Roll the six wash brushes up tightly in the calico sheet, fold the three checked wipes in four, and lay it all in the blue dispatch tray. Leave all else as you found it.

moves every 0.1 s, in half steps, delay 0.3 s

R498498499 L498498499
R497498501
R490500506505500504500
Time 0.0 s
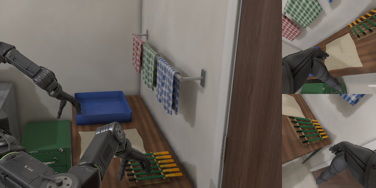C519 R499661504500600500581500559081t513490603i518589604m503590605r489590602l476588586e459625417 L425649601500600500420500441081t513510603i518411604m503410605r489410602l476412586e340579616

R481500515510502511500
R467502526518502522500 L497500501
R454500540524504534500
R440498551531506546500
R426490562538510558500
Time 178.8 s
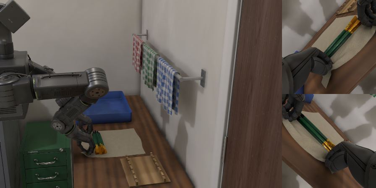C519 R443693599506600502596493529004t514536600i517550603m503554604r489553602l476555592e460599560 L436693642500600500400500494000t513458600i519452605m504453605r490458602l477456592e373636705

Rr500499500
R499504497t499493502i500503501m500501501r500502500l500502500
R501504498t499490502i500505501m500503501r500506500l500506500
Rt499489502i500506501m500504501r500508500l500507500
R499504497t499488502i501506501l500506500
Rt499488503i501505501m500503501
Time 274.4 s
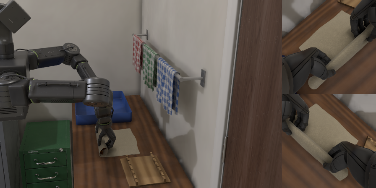C519 R461690607448585501582549529013t513526604i517552605m504552605r489548603l477549592e464600536 L454690641453586478413451494015t513476604i517448606m503448605r489448602l476451592e408602696

R504502500493500532500 L506500501493500532500
R504502500494500531500 L507500499494500531500
R504500500495500529500 L505500498493500528500r500499500l501501500
R503500499496500522500 L504500497495500524500
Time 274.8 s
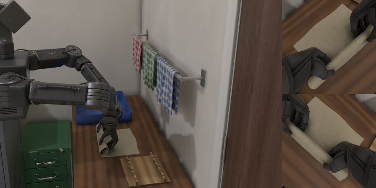C519 R462689608433574498571565527014t513526604i518552605m504552605r489548603l477549592e464604536 L455690641438574475424435496015t513476604i517448606m503448605r489448602l476451592e412605693

R501500498497500516500 L501500498497500516500
R500500500497500510500 L500500500499500511500
hold
hold
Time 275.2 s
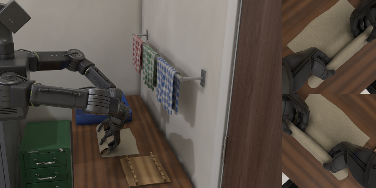C519 R462689608422562496559577525013t513526604i518552605m504552605r489547603l477549592e463610538 L456690641427562472435424499015t512476604i517448606m503449605r489447602l477452592e416609688

hold
hold
R499498497502500496500 L498498499499500497500
R501498498503500493500 L498498499501500494500
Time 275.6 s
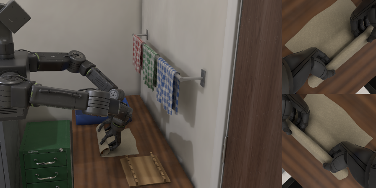C519 R463689608419558495556579524013t513526604i518552605m504552605r489547603l477549592e463611539 L456690641424558472439421499015t512476604i517448606m503449605r489447602l477452592e417610687

R503496499504500487500t499500500i500501500m500501500r500502500l500501500e503482499 L501496498502500486500i500500499m500499500r500499500l499498500
R504496500504500478500t499498500i500502500m500502500r500506500l500505500 L503496499504500478500t500501500i500498499m500497500r500498500l500494500
R504494500505502471500t500495500i500505500m500505500r500510500l499509500 L506494501506500469500t500503500i500495499m500494500r500496500l500493500e487474518
R506494501508502466500t500497500i500503500m500503500r500507500l501506499 L505496503508500466500t500502500i500496500m500496500l500492500
R506494501508500464500t500496500i500504500m500504500r500506500l501507499 L506496501507500463500t500503500i500495500m500496500r500496500l500493500
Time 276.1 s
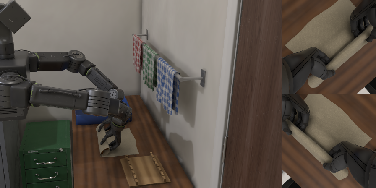C519 R463689608421561496558577525013t513526604i518552605m504552605r489547603l477549592e463610538 L456690641426561472437422499015t512476604i517448606m503449605r489447602l477452592e416609688

R506496501509500462500t500498500l501504500 L506494501507500463500t500503500m500496500l500494500
R508496502508500464500t500497500i500503500m500503500r500503500l500504500 L509494500507500463500r500497500l500496500
R508496502508500464500 L506496501506500465500t500503500i500498500m500497500r500497500l500497500
R508496502507500468500t500496500i500503500m500503500r500503500l500503500 L507496499507500468500t500503500i500498500m500497500l500497500
